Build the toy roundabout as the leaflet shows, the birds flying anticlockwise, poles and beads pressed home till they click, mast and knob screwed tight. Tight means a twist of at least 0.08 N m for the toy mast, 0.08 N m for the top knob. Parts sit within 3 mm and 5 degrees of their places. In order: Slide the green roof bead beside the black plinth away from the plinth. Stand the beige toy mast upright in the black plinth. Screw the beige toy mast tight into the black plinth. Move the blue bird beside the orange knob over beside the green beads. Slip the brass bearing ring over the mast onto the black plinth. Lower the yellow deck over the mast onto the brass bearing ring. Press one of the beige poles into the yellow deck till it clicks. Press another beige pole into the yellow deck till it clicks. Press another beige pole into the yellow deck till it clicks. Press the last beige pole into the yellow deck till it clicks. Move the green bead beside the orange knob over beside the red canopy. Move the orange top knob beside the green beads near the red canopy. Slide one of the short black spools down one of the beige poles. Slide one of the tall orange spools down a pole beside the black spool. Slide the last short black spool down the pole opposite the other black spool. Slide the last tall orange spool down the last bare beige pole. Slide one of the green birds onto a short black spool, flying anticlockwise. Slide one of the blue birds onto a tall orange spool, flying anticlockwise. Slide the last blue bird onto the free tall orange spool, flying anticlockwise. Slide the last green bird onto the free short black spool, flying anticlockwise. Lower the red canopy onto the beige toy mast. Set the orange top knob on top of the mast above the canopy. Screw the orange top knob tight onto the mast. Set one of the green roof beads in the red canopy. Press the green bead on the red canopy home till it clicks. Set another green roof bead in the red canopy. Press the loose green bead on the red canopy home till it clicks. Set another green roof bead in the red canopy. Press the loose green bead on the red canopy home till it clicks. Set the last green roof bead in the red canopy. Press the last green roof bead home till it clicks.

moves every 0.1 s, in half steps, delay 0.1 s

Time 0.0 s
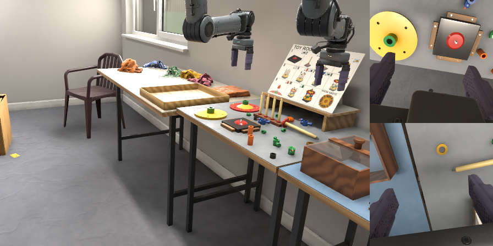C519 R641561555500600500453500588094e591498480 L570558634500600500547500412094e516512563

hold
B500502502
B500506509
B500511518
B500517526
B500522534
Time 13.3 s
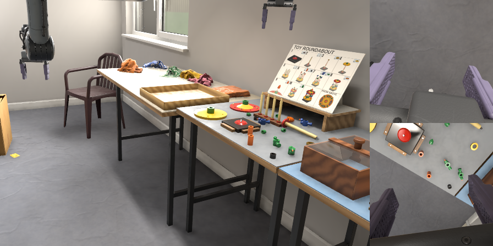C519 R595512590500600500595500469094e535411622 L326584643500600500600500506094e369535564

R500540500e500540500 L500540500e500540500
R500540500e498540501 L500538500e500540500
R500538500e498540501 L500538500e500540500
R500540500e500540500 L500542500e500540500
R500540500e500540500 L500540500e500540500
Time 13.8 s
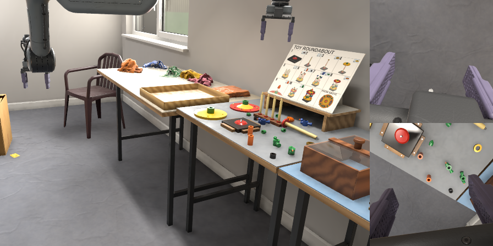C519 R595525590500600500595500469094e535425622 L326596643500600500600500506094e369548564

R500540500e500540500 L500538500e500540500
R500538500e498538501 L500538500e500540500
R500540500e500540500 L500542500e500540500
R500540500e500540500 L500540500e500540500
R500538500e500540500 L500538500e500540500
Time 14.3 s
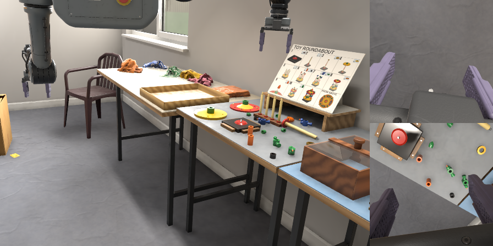C519 R595536590500600500595500469094e535436622 L326607643500600500600500506094e369559564

R500540500e500540500 L500540500e500540500
R500542500e500540500 L500542500e500540500
R500540500e500540500 L500540500e500540500
R500538500e498538501 L500538500e500540500
R500538500e498538501 L500538500e500540500
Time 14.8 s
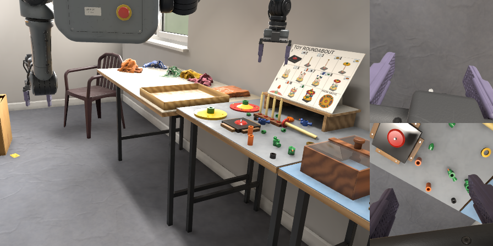C519 R595546590500600500595500469094e535445622 L326617643500600500600500506094e368568564

R500542500e500540500 L500540500e500540500
R500540500e500540500 L500540500e500540500
R500538500e498540501 L500538500e500540500
R500538500e498540501 L500538500e500540500
R500540500e500540500 L500540500e500540500
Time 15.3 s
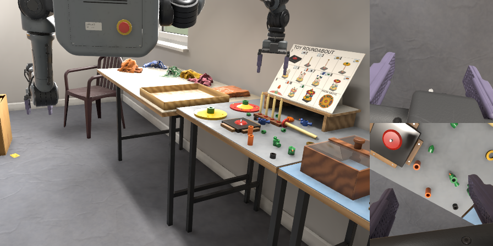C519 R595558590500600500595500469094e535458622 L326629643500600500600500506094e368582564

R500542500e500540500 L500542500e500540500
R500538500e499538498 L500538500e500540500
R500530500e496534497 L500530500e498540501
R500522500e495528498 L500522500e498534501
R500516500e497518499 L500516500e500522500
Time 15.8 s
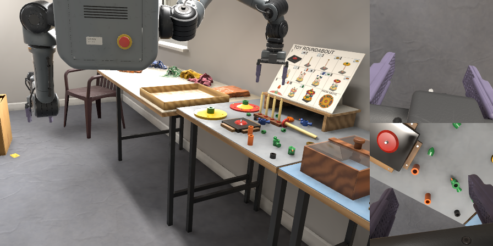C519 R595567590500600500595500469094e534468622 L326638643500600500600500506094e368592564

hold
hold
R500532500500500500490 L491500516509500504500
R500566500500500500475 L479498534517500511500
R500588500 L474496541521500514500
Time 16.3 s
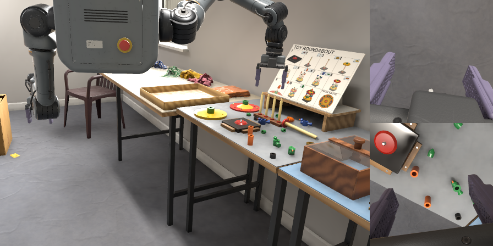C519 R595574590500600500595500469090e537472622 L324639647496600506600503506094e368593564

R500598500500500500465 L474494541523500513500
R502602499 L479496534519500510500
R502600499499500498482 L487496523514500509500
R500592500 L493498513
R498582501502500499495 L497500504
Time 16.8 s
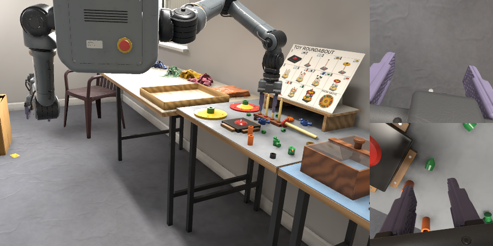C519 R595601589500600499595500469043e546488624 L319637655488597520599511507094e368593564

R500564500502500499500
R502542499
R500520500e507508496
R500506500e506498494
hold
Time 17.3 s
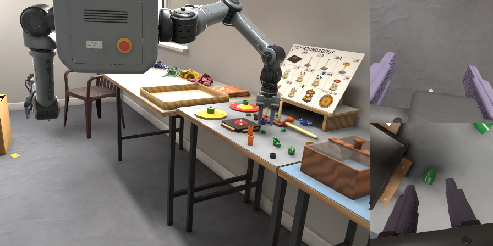C519 R595612589500600500595500469038e550494623 L319637655488597520599511507094e368593564

hold
hold
hold
R501500502500512500497
R501500502500524500500
R501500502500530500500
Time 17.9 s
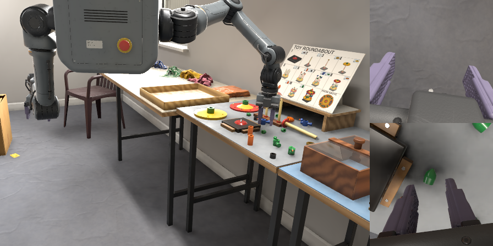C519 R595612590500600500593500463038e550493623 L319637655488597520599511507094e368593564

R499500503500534500500
R499500503500536500500
R501500502500538500495
R501500502500536500500
R501500502500530500500
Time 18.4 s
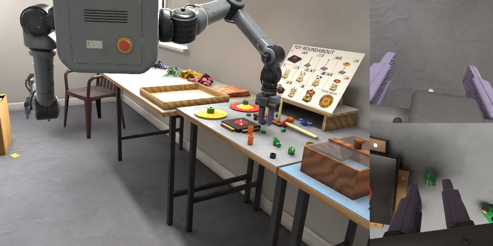C519 R595611590500600500573500432030e551490621 L319638655488597520599511507094e368593564

R499500503500524500500
R498500501500516500500
R500502500500508500500
hold
R500500500
